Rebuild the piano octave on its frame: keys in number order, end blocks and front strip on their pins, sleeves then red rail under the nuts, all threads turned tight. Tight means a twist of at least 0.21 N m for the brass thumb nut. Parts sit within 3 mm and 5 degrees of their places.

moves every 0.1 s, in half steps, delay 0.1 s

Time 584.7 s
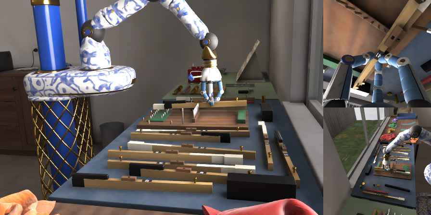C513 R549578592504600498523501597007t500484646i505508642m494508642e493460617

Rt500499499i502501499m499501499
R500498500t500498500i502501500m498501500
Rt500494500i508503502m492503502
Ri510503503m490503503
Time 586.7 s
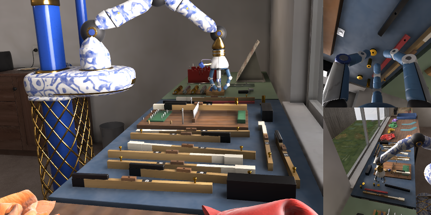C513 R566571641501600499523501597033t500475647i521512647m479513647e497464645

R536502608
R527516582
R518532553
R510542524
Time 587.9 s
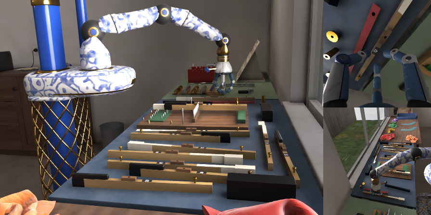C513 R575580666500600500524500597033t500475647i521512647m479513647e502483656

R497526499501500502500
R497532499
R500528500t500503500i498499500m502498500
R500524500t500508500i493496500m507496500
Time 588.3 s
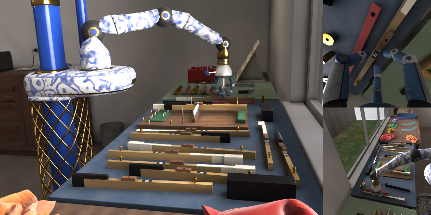C513 R574585666499600500524500597033t500475647i521512647m479513647e502486655

R500518500t500512500i490494500m510494500
R499510498t500503499i496498499m504498499
R500504500t500510495i487492493m514492493
Rt500518489i477486483m523486483
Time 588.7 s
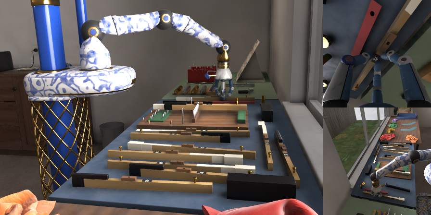C513 R574589666499600500525500597018t500482647i514509646m486509647e503489655

Rt500525484i472483477m528483477
Ri478485481m522485481
Rt500525486i479484482m521484482
hold
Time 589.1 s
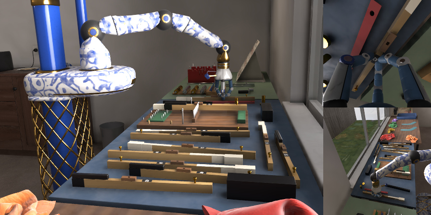C513 R574589666499600500525500597006t500484645i506507642m495507642e503490655

hold
R499482498t500524486
R499464498
R499436498
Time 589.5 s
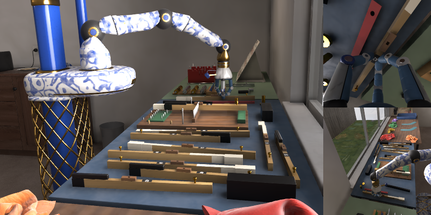C513 R575586666499600500524500597006t500485645i505507642m495507642e503489655

R498414494
R490400476e479418496
R480402452500500500500
R470428422499500498500
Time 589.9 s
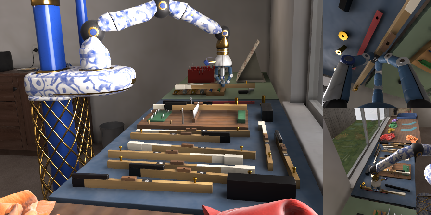C513 R573569663500600500524500597006t500485645i505507642m495507642e500475655

R460458398
R455482387497500499500m521484481
R454494385497500499500
R453500383497500497500
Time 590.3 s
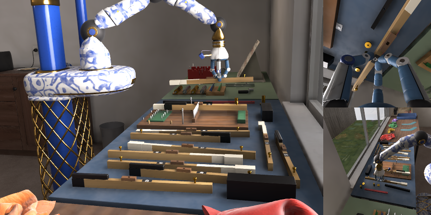C513 R565561642502600499524500597006t500485645i505507642m495507642e494458646

R453500383
R454498385497498499500
R454498385497498499500e481476449
R454500385497500497500e481482449
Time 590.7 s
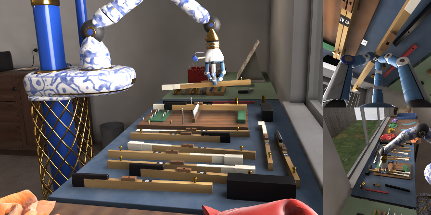C513 R556561617504600498523501597006t500485645i506507642m495507642e490451634

R455502387e482486447
R461508401499500498500e486494450
R470514422499500498500
R478524448497500499500
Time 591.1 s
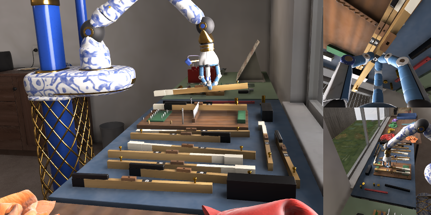C513 R548562595506600497523501597006t500485645i506507642m495507642e486448623

R487528469
R495520487
R498508496
hold
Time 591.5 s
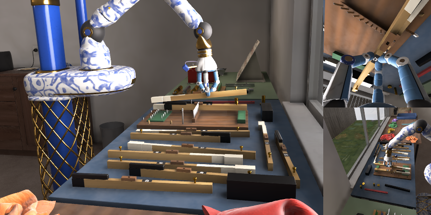C513 R545567589506600496523502597006t500485645i506507642m495507642e487450618

hold
R500506500
R498514501503500501500
R499518503
R501516502
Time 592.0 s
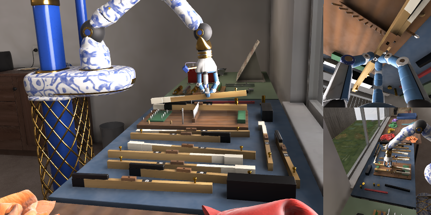C513 R545569589506600497523502597006t500485645i506507642m495507642e487451617

R500514500
R499514498
R499516498
R500516500501502502500
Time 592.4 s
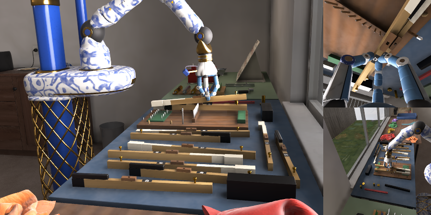C513 R545572589506600497523501597006t500485645i506507642m495507642e489453617

R500516500
R502516499500502504500
R502516499
R502516499501500502500
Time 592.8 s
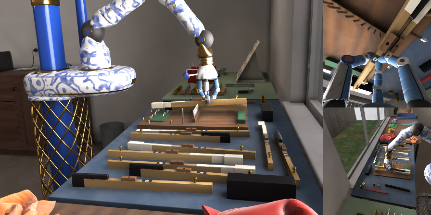C513 R545576589504600498525501597006t500485645i505507642m495507642e491456616

R500510500
hold
hold
hold
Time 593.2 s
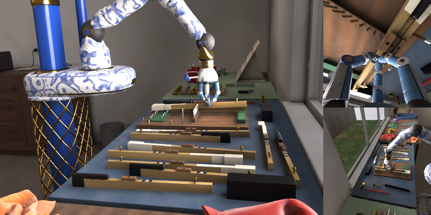C513 R546578589503600498524501597006t500485645i505507642m495507642e492458616

R500496500501500502500t500513494i489491492m511491492
Rt500499500i499500500m501500500
R500496500i501500500m499500500
Rt500499500i501501500m499501500
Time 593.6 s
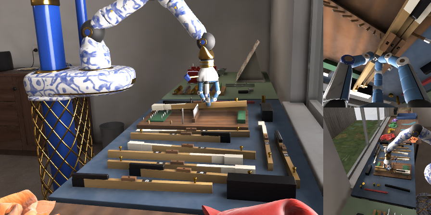C513 R546578589503600498524501597007t500484646i506507643m495507643e492458616

R500496500t500499499i501501499m498501499
Rt500498499i502501499
Rt500493500i508503502m491503502
Rt500494501i511503503m489503503
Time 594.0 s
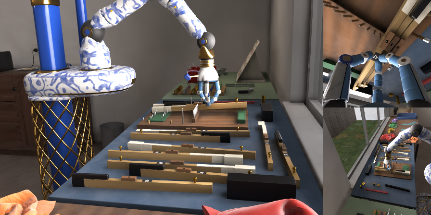C513 R546577589502600498524501597012t500481645i508509642m492509642e491458616

Rt500496501i511503503m489503503
Ri508502502m493502502
R500496500m495501502
R500478500i504501501
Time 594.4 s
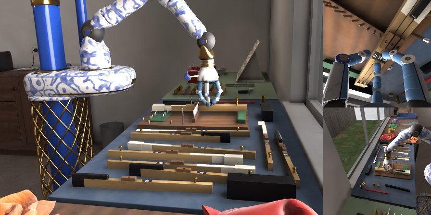C513 R546577589502600498524501597029t500475646i518511645m481512645e491458616

R497462497i503501502
R485456480i501500501
R473464457
R457478429501498502500
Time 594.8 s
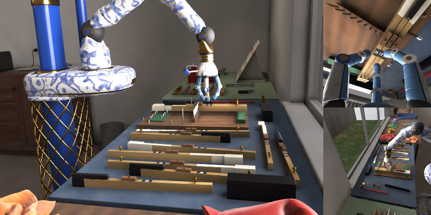C513 R545571588503600498524501597034t500475646i522513647m479512647e489454616

R443492409
R435500397501496502500
R435500395e472502444
R435500395501498502500
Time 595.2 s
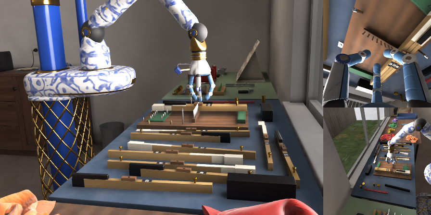C513 R534568570502600499523501597033t500475646i522512647m479512647e483451605

R433500396501498502500
R432500394501496502500
R434498393
R435498395500498500500
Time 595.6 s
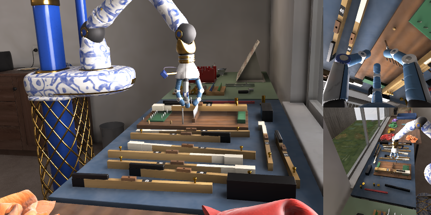C513 R520568548501600500520500598033t500475646i522512647m479512647e476453593

R433500396501498502500
R434500398499498503500
R441504405499498503500e474536454
R456518430500498500500e485538463
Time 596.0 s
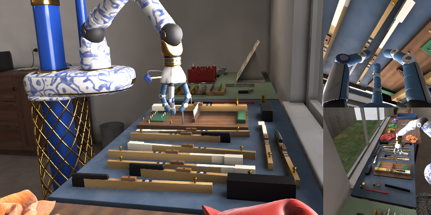C513 R507568525500600500519500598033t500475646i522512647m479512647e468459580

R473534455500498500500e492540471
R486542478
R497542493
R500526500
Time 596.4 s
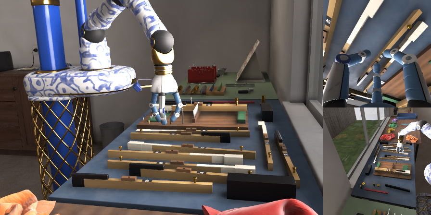C513 R500574514500600501518499598033t500475646i522512647m479512647e466467573

R501510502
hold
hold
hold
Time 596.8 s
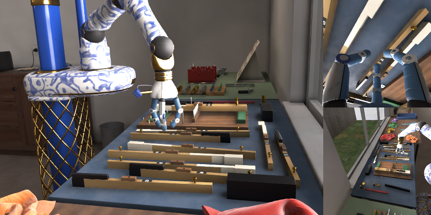C513 R500578514500600500518500598033t500475646i522512647m479512647e466469573

B500496500
B501488500
B503479500
B504470500
B505463500
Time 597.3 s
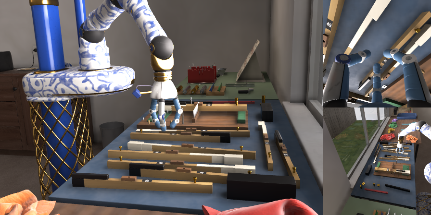C513 R499577510500600500518500598033t500475646i522512647m479512647e466469568

B506456500
B507451500
B507446500
B507443500
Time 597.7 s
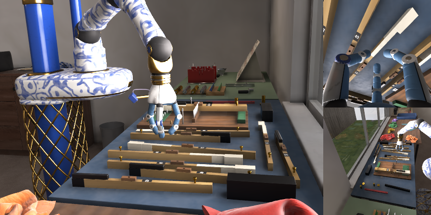C513 R498577492500600500518500598033t500475646i522512647m479512647e464469550

B508442500
B508442500
B508442500
B507444500
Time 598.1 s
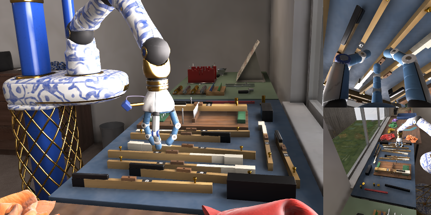C513 R496578468500600500518500598033t500475646i522512647m479512647e462469526

B507447499
B506452499
B505459500
B504466500
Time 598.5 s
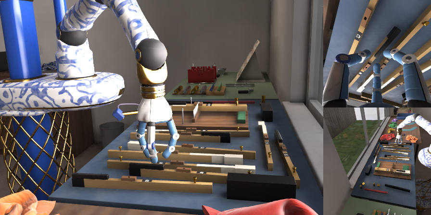C513 R493578445500600500518500598033t500475646i522512647m479512647e460469503

B504474500
B503481500
B501490500
hold
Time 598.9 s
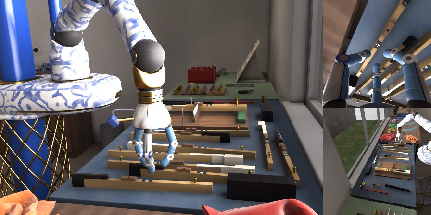C513 R492578433500600500518500598033t500475646i522512647m479512647e459469492

hold
hold
hold
hold
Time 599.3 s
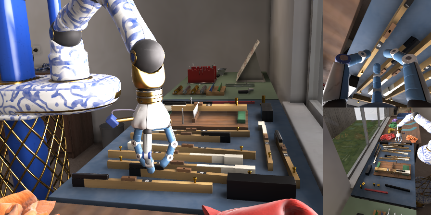C513 R492578433500600500518500598033t500475646i522512647m479512647e458469491

hold
R497518503
R494534507502502499500
R495542504
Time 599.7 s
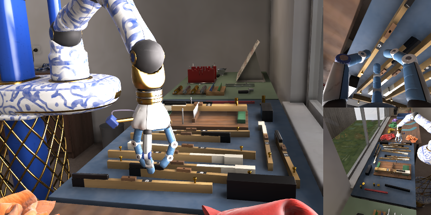C513 R492579433500600500518500598033t500475646i522512647m479512647e458469491

R498540501t500502500i497499500m503499500
R500532500t500508500i492496500m508496500
R501524502t500511500i489494500m511494500
R501512502t500506500i495497499m505497499
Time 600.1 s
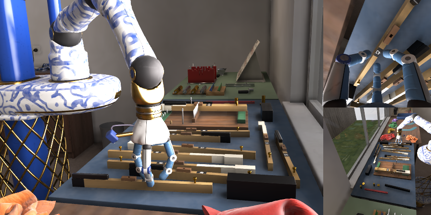C513 R491587433500600501519499598028t500478646i519511647m481511647e459475489

Rt500506497i490494495m509494495
R500502500t500515491i481488486m519488486
Rt500524484i472483477m528483477
Rt500525484i477484481m523484481
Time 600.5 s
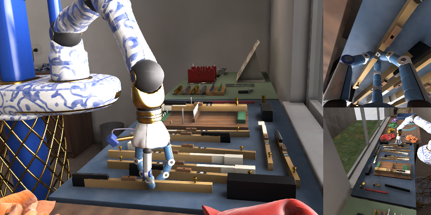C513 R491589433500600501519499598010t500483646i509507644m491507644e459476488

Rt500526484i482483484m519483484
Rt500524486i478483481m522483481
hold
R498496501
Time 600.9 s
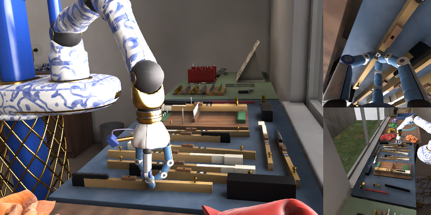C513 R491589433500600501519499598006t500485645i505507642m495507642e459476488

R498482501
R500462500
R503430503
R505408513
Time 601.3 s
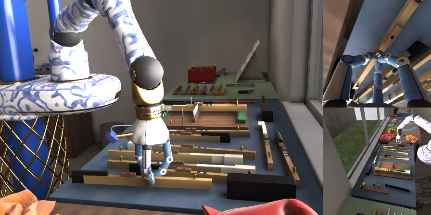C513 R491585433500600501519499598006t500484645i505507642m495507642e458473489

R514402540
R527416569500502500500
R538446597499502498500
R543474614e523440571
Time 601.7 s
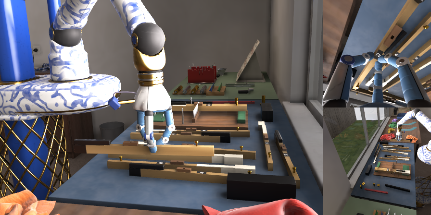C513 R494567441501600500519500598006t500484645i505507642m495507642e457457497

R546492622
R547498623500502500500
R547500623499502498500
R546498622
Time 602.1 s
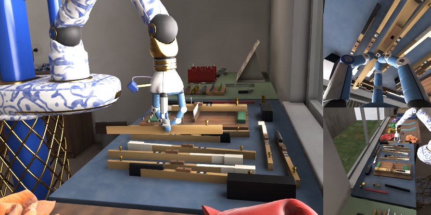C513 R503564466502600499520500598006t500484645i505507642m495507642e462446512

R548498621
R546500622501500497500
R546500622
R546498622499500498500e524490574
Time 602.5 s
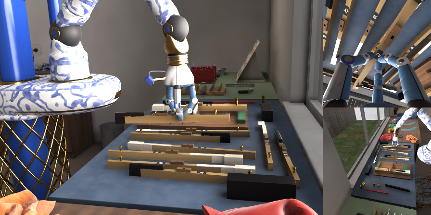C513 R513563492503600499521501598006t500484645i505507642m495507642e466441525

R548498621
R549498623499502498500
R546500622
R546500622
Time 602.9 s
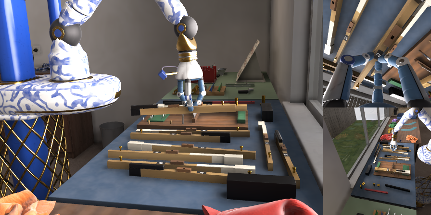C513 R522563517504600498521502598006t500484645i505507642m495507642e471439541

R546500622499500498500
R546498622
R546498622
R548500621501502497500e514522574
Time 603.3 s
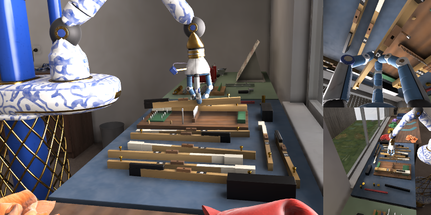C513 R532563543505600497522502598006t500484645i505507642m495507642e474441556

R548500621e512526575
R546498622498500496500e511530569
R543500610e512532560
R538506597
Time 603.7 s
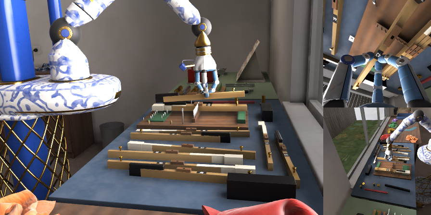C513 R541563569506600496522503597006t500484645i505507642m495507642e477447571

R528512573
R517516547
R507512523
hold
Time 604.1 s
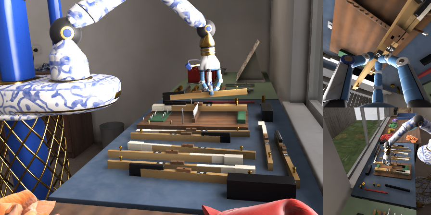C513 R547566585506600496522503597006t500484645i505507642m495507642e480453579

hold
hold
R499498498499500498500
hold
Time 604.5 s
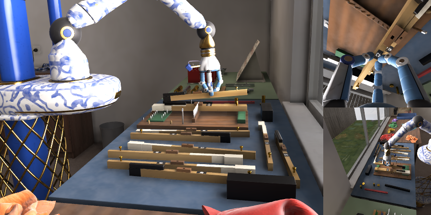C513 R548566586506600496522503597006t500484645i505507642m495507642e480454580

R499504498502500499500
R496514495
R495520493503500501500
R497518497
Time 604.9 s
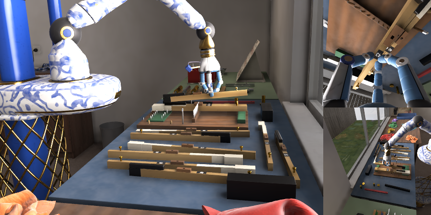C513 R547568585507600497522502597006t500484645i505507642m495507642e480454579

R500516500502500499500
R500514500
R500516500
R500516500501502502500
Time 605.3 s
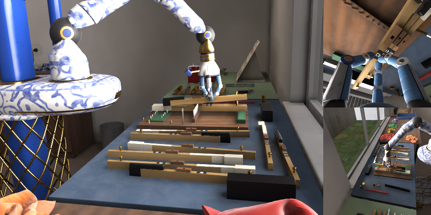C513 R547571585507600498522501597006t500484645i505507642m495507642e481456579

R500518500
R501518497501502502500
R502516499502500504500
R502516499
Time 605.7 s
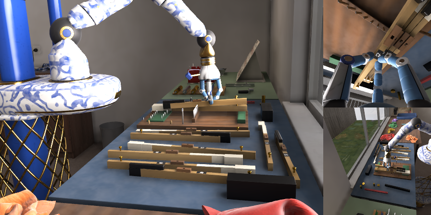C513 R547575585506600498524501597006t500484645i505507642m495507642e483459579

R500514500501500502500
hold
hold
hold
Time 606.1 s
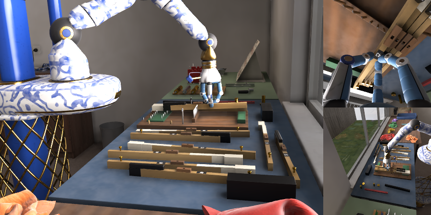C513 R547578585504600499524500597006t500484645i505507642m495507642e485461578

R500496500t500513494i488491492m512491492
Rt500499500i499500500m501500500
R500496500i501500500m499500500
R500496500t500499500i501501500m499501500
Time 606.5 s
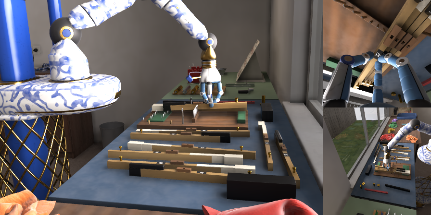C513 R547578585504600499523500597008t500482646i506507643m494507643e485461578

R499496498t500499499i501501499m499501499
Rt500498499i502501499m498501499
R500498500t500493500i509503501m491503501
Rt500494501i511504503m489504503
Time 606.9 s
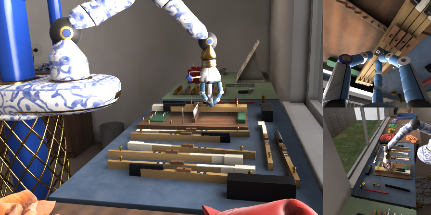C513 R547577585504600499523500597013t500480645i508509643m492509643e484460578

Rt500496501i511503503m489503503
Rt500499501
R499496498i504501501m496501501
R498480494i503501501m497501501
